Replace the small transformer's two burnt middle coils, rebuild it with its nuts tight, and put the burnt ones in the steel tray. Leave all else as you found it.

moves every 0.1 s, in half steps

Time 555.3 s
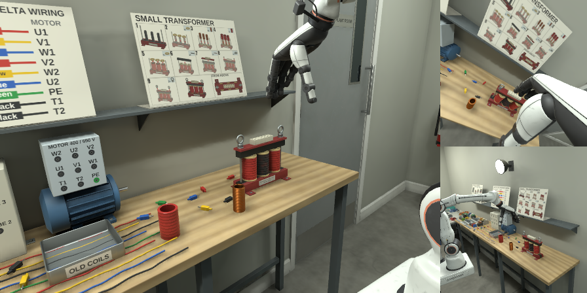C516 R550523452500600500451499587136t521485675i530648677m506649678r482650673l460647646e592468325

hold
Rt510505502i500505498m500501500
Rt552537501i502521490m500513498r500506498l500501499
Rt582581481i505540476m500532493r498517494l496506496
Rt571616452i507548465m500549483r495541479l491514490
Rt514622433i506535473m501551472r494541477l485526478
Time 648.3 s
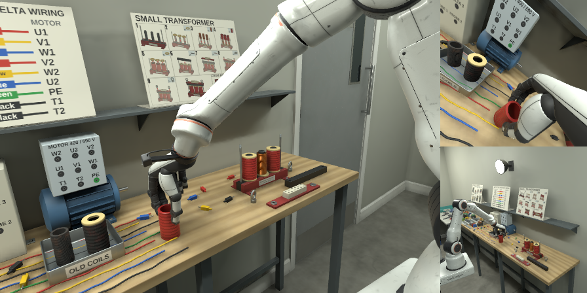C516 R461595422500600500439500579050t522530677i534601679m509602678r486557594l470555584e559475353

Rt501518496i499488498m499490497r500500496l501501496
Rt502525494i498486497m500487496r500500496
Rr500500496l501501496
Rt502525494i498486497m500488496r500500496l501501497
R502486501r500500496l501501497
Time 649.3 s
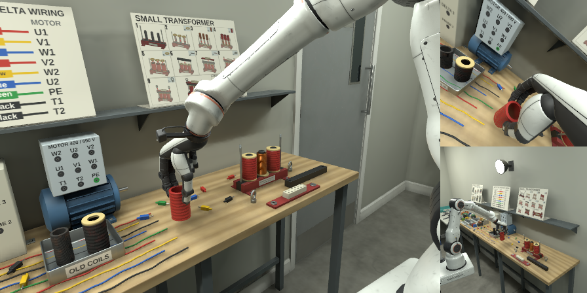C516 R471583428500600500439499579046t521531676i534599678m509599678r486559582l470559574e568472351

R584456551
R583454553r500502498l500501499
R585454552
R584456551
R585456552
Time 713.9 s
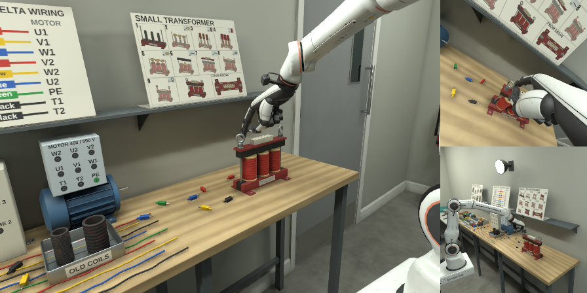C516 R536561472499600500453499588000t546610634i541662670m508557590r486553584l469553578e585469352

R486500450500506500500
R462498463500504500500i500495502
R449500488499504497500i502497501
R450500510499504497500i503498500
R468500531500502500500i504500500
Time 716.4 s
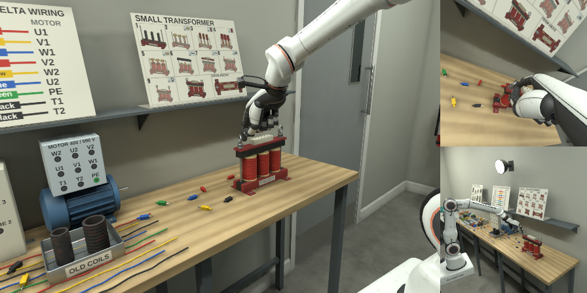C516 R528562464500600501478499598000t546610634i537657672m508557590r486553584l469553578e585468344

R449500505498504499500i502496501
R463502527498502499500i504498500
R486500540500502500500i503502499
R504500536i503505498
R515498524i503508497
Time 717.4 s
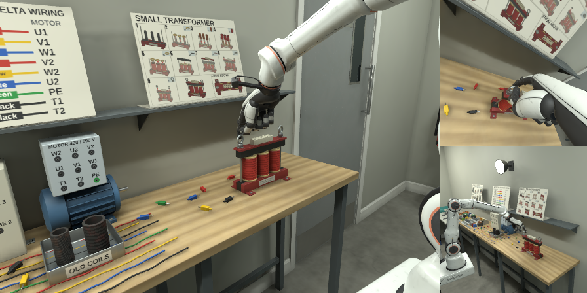C516 R527562471500600500480500598000t546610634i544662670m508557590r486553584l469553578e582469351

R514498484i495496502
R510500484
R507500486i496493503
R507500488
R505500491498502499500i497491504
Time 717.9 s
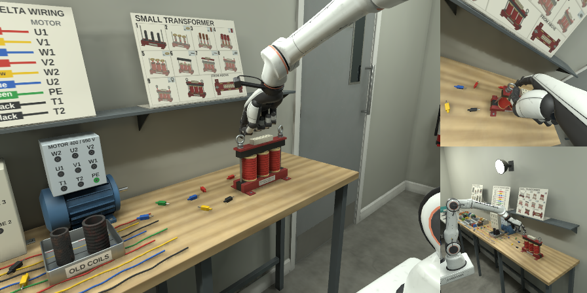C516 R528562469500600501481499598000t546610634i541666668m508557590r486553584l469553578e583469348

Ri498489504
Ri499488505
Ri499487505
Ri499486505
Ri499485506
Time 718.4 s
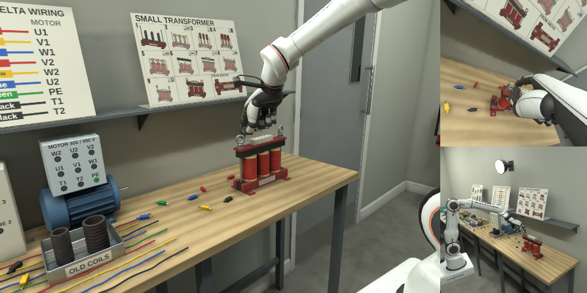C516 R528561470500600500481500598000t546610634i540663669m508557590r486553584l469553578e583469349

R503502491i499484506
Ri499484506
Ri499482506
Ri499481507
Ri499480507
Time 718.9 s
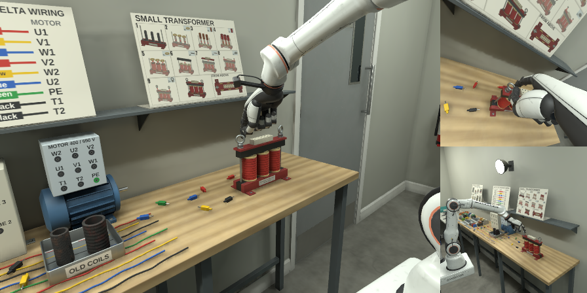C516 R528561470500600501482499598000t546610634i540661670m508557590r486553584l469553578e583469348

Ri499480507
Ri499479506
Ri499479506
Ri499478507
hold
Ri499478507
R503506486i499477506
hold
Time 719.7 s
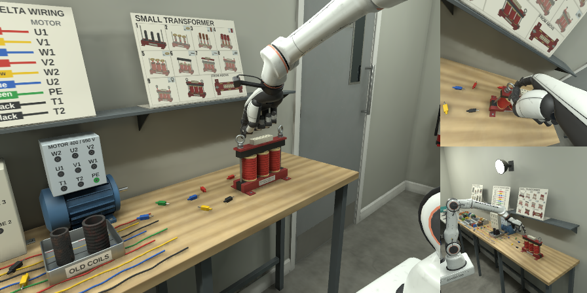C516 R528561470499600501482499598000t546610634i541658671m508557590r486553584l469553578e583469348

Ri499476506
hold
Ri499476507
hold
R503502492i499475507
R504500501
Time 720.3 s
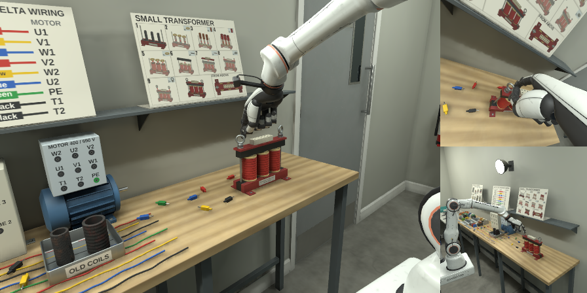C516 R528561470500600501482499598000t546610634i541656672m508557590r486553584l469553578e583469349

R504484501
R503460497
R515448505i499482504
R534450525i501497500
R557468548i500511498
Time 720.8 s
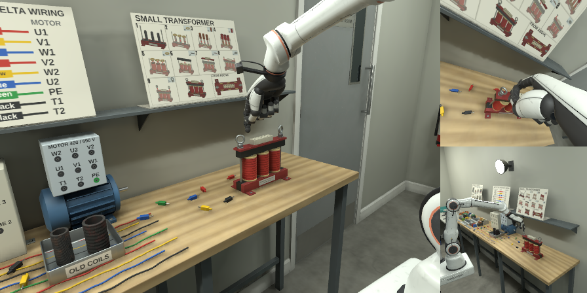C516 R532552474500600500482500598000t546610634i540634678m508557590r486553584l469553578e584469349

R573484564i500516497
R579496569i501517496
R579496569i501511496
R578494566502502501500i501506497
R576494566
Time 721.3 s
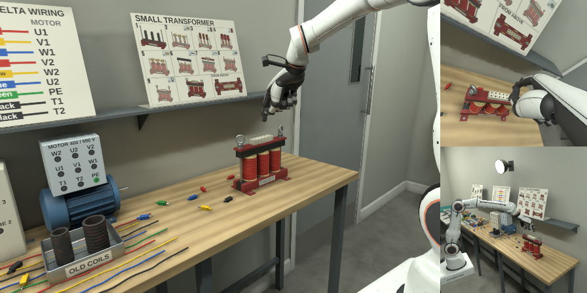C516 R552549493499600499481501598000t546610634i541655673m508557590r486553584l469553578e585472361

R573496562
R567500556
R548512538
R525524520
R507520505
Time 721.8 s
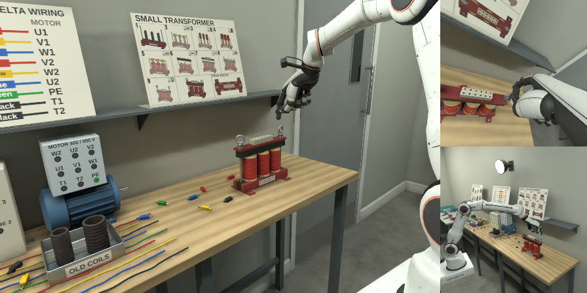C516 R567552506499600499482501598000t546610634i541656672m508557590r486553584l469553578e587476373

hold
hold
hold
R501498498
hold
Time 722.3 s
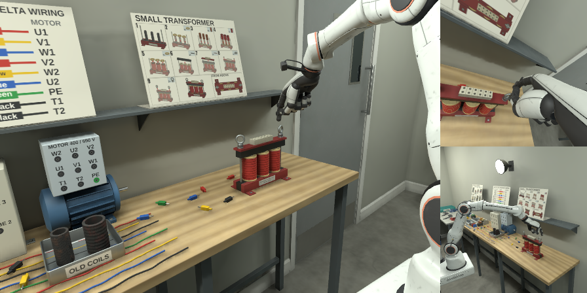C516 R567553506500600500482500598000t546610634i541656672m508557590r486553584l469553578e587476373

R499504496
R495518492
R491532488
R495538492
R501534496
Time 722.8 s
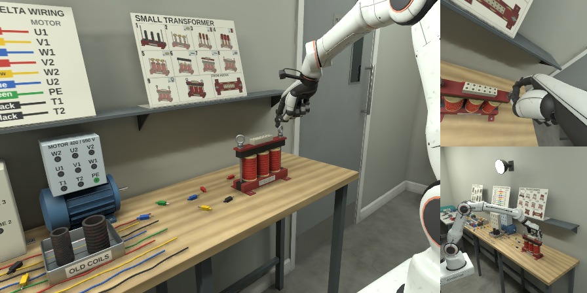C516 R566560505500600500482500598000t546610634i541656672m508557590r486553584l469553578e587476373

R511518498
R518502496
R520496492
R519498490
R515498486i497497502
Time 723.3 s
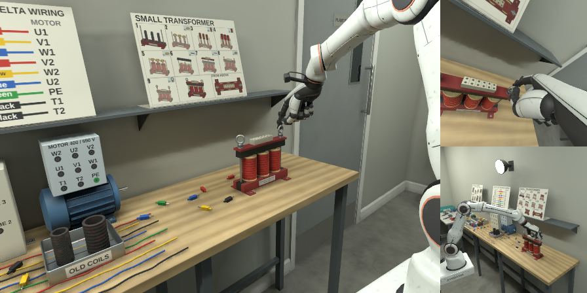C516 R569562504500600500481500598000t546610634i545661670m508557590r486553584l469553578e588476372

R514498486i495496502
R512496485i494493503
R509498486
R509498488i495490504
R506500489i495489505
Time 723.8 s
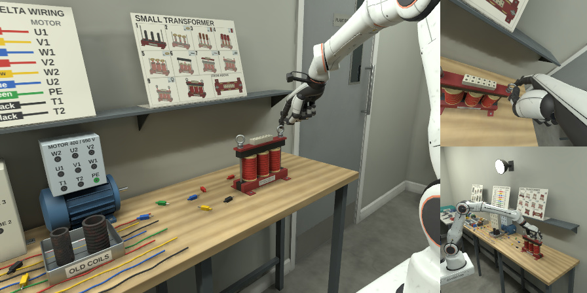C516 R571561502500600500481500598000t546610634i542667667m508557590r486553584l469553578e588475370

R505500491i495487506
Ri496485507
Ri496484507
Ri497482507
Ri497478508
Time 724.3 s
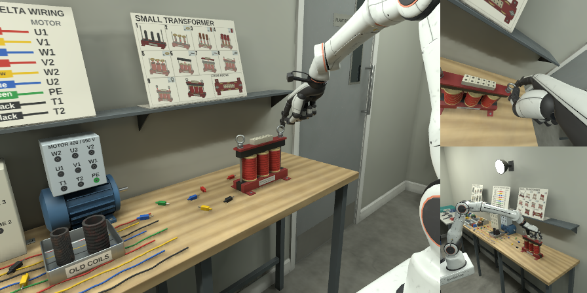C516 R571561502499600501482499598000t546610634i540664669m508557590r486553584l469553578e588474370

Ri497477508
Ri497478508
Ri498476508
Ri498476508
Ri498476507
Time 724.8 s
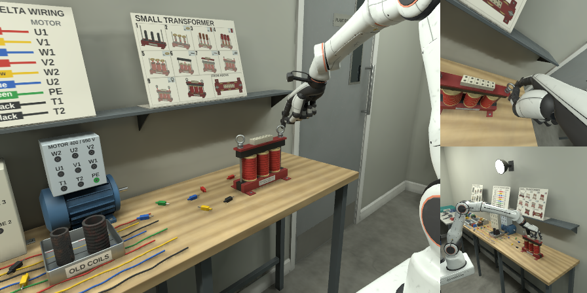C516 R571561503499600501482499598000t546610634i540660671m508557590r486553584l469553578e588474369

Ri498476507
hold
Ri499475507
R501506485
Ri499475507
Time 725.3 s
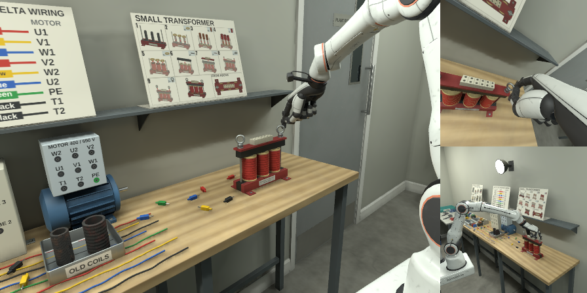C516 R571561503499600502483498599000t546610634i540658672m508557590r486553584l469553578e588474369

Ri499474506
hold
Ri502478505
Ri503503499
Ri501513497
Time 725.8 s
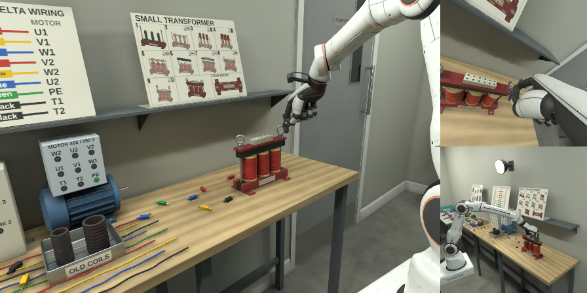C516 R571562501500600500482500598000t546610634i540637677m508557590r486553584l469553578e588474369

Ri501516496
Ri501514497
R501498496i500509498
R501494496i500510498
R501472498i501511497
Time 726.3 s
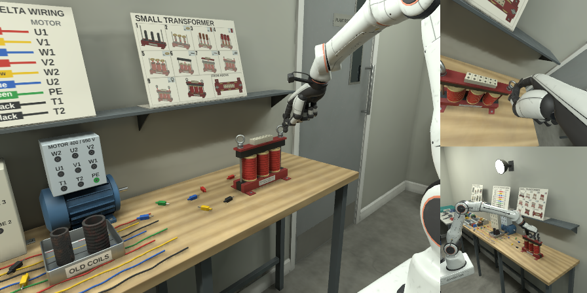C516 R571562500500600499482500598000t546610634i539646676m508557590r486553584l469553578e588474369

R503448499i501512496
R510432489502492501500i502517494
R520432475500482500500
R531440462500474500500i500502499
R535452457499468502500i500495502
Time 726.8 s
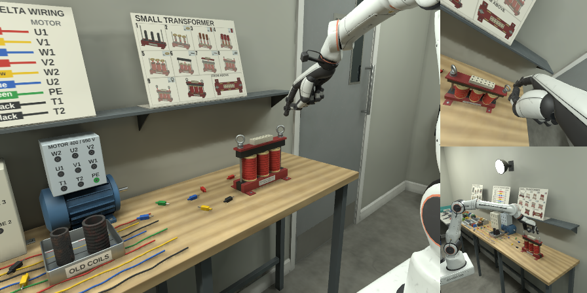C516 R576546495500600501467499594000t546610634i541661671m508557590r486553584l469553578e590472363

R536458453497466501500i500494502
R536460453497466501500
R535462457499468502500
R530472464497472501500
R522494474498480499500
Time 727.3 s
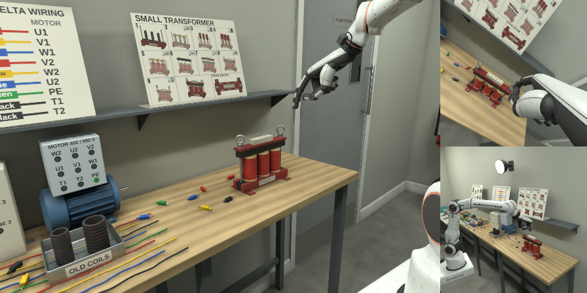C516 R585537484500600501441499581000t546610634i541656672m508557590r486553584l469553578e593470358

R512514485498490499500
R503516491
hold
hold
hold
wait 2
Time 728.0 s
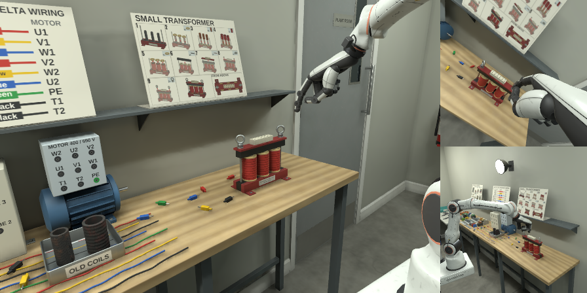C516 R586540483500600500439500579000t546610634i541656672m508557590r486553584l469553578e594470358

hold
R499498497
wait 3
Rt500498503i499500500m500500501
Rt498479521i496498502m500498518r500497506l501500501
Rt491438542i492495504m500514557r500495533l503492516
Rt482402540i491492504m499559580r497537580l500508557
Rt482407522i493494503m499590565r495583581l493556574
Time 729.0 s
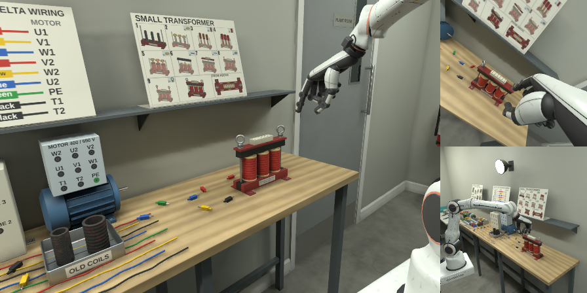C516 R586540483500600500439500579036t539554676i534652676m507570649r486550624l469544600e594470358

Rt483432500m498576529r497597549l490600547
Rt490466494l494580513
Rm500513499r501525498l496537494
Rr500508499l500509496
Rm500503500l499507496
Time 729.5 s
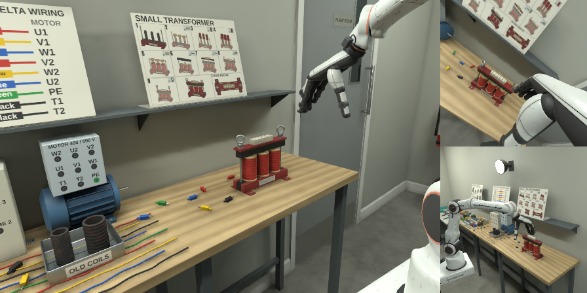C516 R586540483500600500439500579136t521485675i530649677m506649678r483648673l461641649e594470358

hold
Rl499503499
Rl500501500
hold
hold
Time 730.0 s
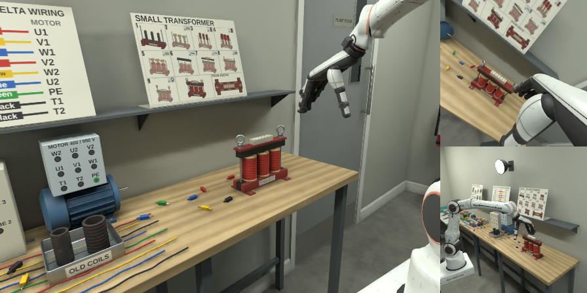C516 R586540483500600500439500579136t521485675i530649677m506649678r482649673l460647646e594470358

hold
hold
hold
hold
hold
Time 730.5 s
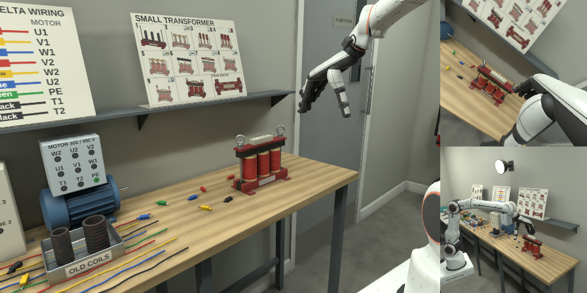C516 R586540483500600500439500579136t521485675i530649677m506649678r482649673l460647646e594470358

hold
hold
hold
hold
hold
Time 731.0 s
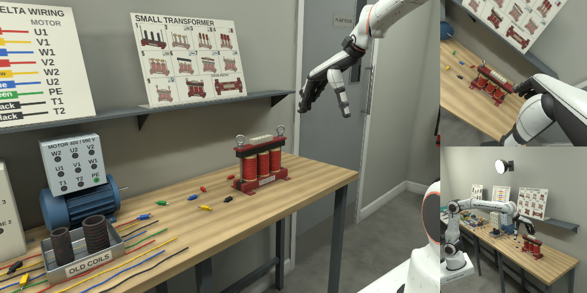C516 R586540483500600500439500579136t521485675i530649677m506649678r482649673l460647646e594470358

done
